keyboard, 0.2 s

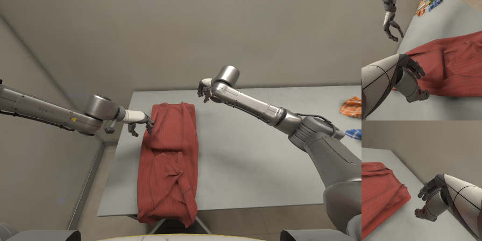R 125 486 594, -3 100 9, -35 -10 93, 33, tips 15 26 134, 25 75 135, 7 75 135, -11 75 131. L -184 533 387, 0 100 0, -89 0 -46, 43, tips 14 -21 134, 25 -80 136, 7 -81 136, -11 -81 131. Base. Head 0 49. Camera 1448, 0 75 66, 100 0 0

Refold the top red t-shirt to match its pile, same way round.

L> d5 f7 w1 x1
